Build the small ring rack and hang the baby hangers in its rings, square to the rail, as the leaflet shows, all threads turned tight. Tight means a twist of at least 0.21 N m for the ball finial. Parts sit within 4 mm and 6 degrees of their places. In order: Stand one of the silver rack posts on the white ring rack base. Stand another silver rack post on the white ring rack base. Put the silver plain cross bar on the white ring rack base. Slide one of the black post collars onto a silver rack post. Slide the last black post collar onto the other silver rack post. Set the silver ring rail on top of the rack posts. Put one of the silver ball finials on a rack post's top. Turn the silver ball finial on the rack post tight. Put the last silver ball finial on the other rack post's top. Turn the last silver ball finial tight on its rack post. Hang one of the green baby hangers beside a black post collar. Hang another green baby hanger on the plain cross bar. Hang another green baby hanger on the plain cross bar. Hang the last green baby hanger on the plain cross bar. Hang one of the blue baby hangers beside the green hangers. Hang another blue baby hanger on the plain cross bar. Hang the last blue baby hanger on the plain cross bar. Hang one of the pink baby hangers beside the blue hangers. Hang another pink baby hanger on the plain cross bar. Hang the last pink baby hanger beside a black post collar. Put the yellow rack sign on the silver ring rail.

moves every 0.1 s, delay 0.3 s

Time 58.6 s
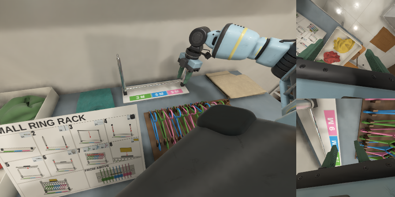C547 R553596370483598493545501411044e616542318 L384522200499600501420500440110e410495133 E463547

R556505465494487507500e529512458
R555506463493487508500e524512459
R553509461493486507500
R550512458493485507500
R545515457492485507500
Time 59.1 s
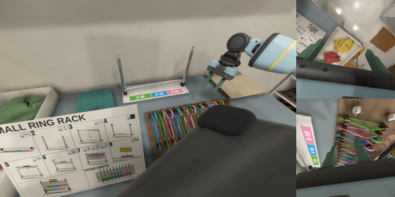C547 R584597352473594478564501424044e634547295 L384521200499600501420500440110e410495133 E463547

R539517457491484506500e508503474
R532519458490484506500e506496480
R527520460490484506500e504491487
R522520462490484505500e502486495
R518520463490484504500e501489497
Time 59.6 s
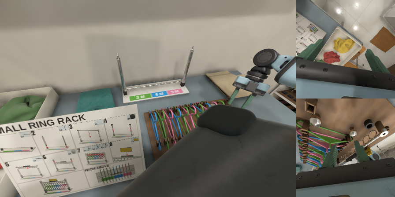C547 R607606329470585457583501445044e640548278 L384522200499600501420500440110e410495133 E463547

R514517470492487503500
R510513479494491502500
R505507489497495501500
R502503496
hold
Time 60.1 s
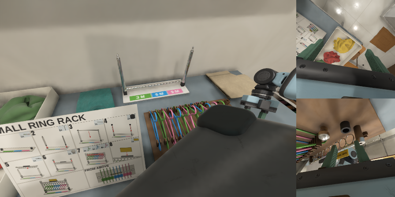C547 R616615312477575438594501467044e641543277 L384521200499600501420500440110e410495133 E463547

hold
R499507501
R499514501
R499522502
R500528502500499500500
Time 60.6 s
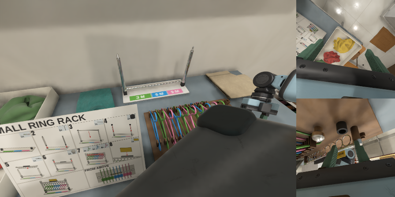C547 R617617311478575437595501468044e641543277 L384521200499600501420500440110e410495133 E463547

R500525501
R500518500
R500509500
hold
hold
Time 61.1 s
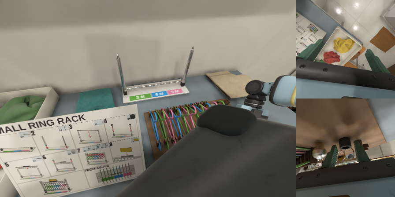C547 R616629312479574436595501469044e639545284 L384521200499600501420500440110e410495132 E463547

R500500500500500500460
R500500500500500500460
R500500500500500500460
R500500500500500500470
R500498500
R500492500
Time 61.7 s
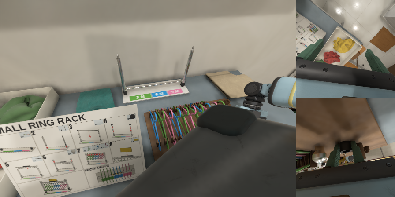C547 R616630312479574437595501469029e638545284 L384521200499600501420500440110e410495133 E463547

R499484500e503499491
R494473498e505497484
R486465497500501500500e505496484
R470463495499503500500e504496486
R455465494499504501500e502498492
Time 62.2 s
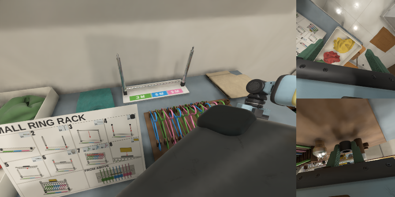C547 R615623311479575437595501469029e640544280 L384521200499600501420500440110e410495133 E463547

R445469493499505501500e500500499
R440473493499506500500e499500505
R438477494500507500500e497501511
R437479495500507501500e495502517
R436480496499508501500e492503524
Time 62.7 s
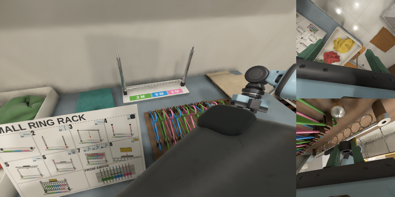C547 R592606308475574438593500462029e641544277 L384522200499600501420500440110e410495133 E463547

R435480498499509501500e491502527
R436481500500509501500
R436480502500510501500
R436479505499512501500
R436480508499513501500
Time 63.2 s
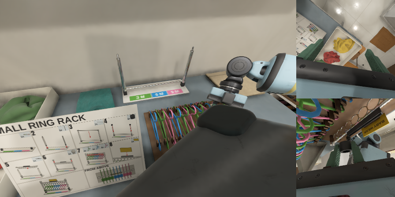C547 R558594306466574442586500450029e636544290 L384521200499600501420500440110e410495133 E463547

R436479512500514501500
R437478516500515501500
R438477521500517501500
R439477525500519501500e465493535
R441477528500520501500e463489532
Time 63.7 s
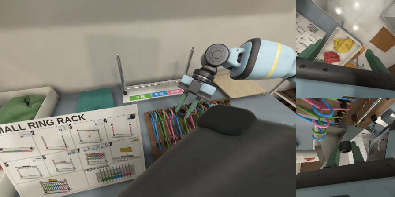C547 R525583311454574451573500431029e623543311 L384521200499600501420500440110e410495133 E463547

R443476532500521501500e462487528
R445477536500522500500e463488525
R447477539500523500500e460487522
R450478544501525501500e462485518
R454480549501527501500e462484515
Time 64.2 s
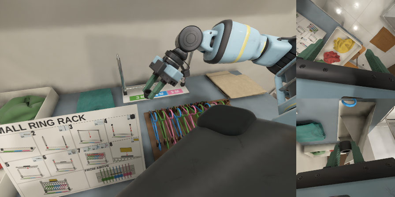C547 R492570329438574472540499408029e603538328 L384522200499600501420500440110e410495133 E463547

R459483554500529501500e464484512
R464485559500531500500e466483509
R471489563501533500500e467485507
R477491564501533500500e467485505
R484494557501529501500
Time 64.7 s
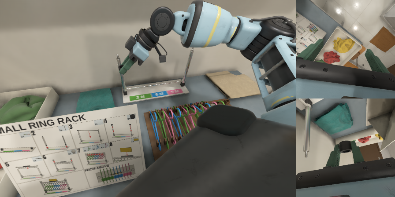C547 R471561353433574502495498400029e583529335 L384521200499600501420500440110e410495133 E463547

R490497547501524500500
R494499533501518500500
R497499521501511500500
R499500510501505500500
hold
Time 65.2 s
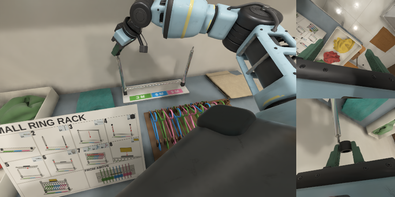C547 R464558379441574532450498413029e569524337 L384521200499600501420500440110e410495132 E463547

hold
R500500501
hold
hold
R499502500
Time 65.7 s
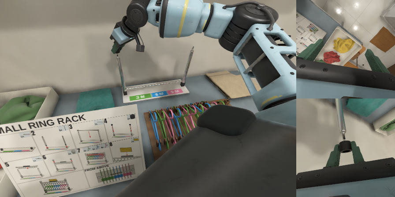C547 R463558382443574536446499416029e567524337 L384521200499600501420500440110e410495133 E463547

R499503501
R499505501
R500505501
R500506500
R500505500
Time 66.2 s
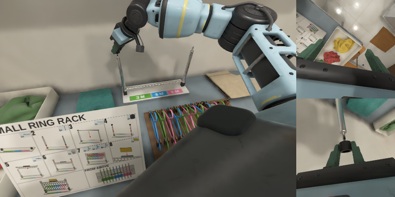C547 R463560383443574536446499416029e567525337 L384521200499600501420500440110e410495133 E463547

R500505500
R500505500
R500506500
R500506500
R500505500e499498500
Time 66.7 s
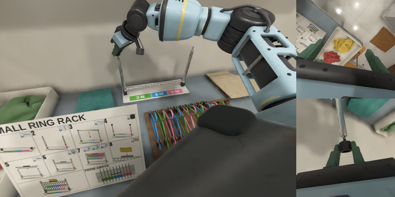C547 R463562383443574536446499416029e567526338 L384521200499600501420500440110e410495133 E463547

R500505500
R500505499
R500506500
R500505500
R500506500
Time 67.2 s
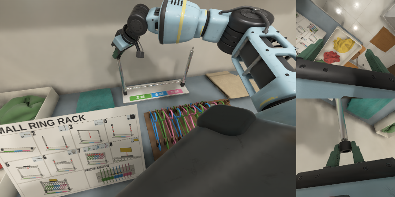C547 R463566383443574536446499416029e567527338 L384522200499600501420500440110e410495133 E463547

R500506500
R500505500
hold
R500501500
hold
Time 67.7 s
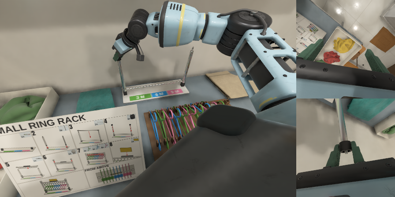C547 R463569383443574536446499416029e567528338 L384522200499600501420500440110e410495133 E463547

hold
R500507500
R500516500
R501529500
R501539500e500514502
R500544500e497514502
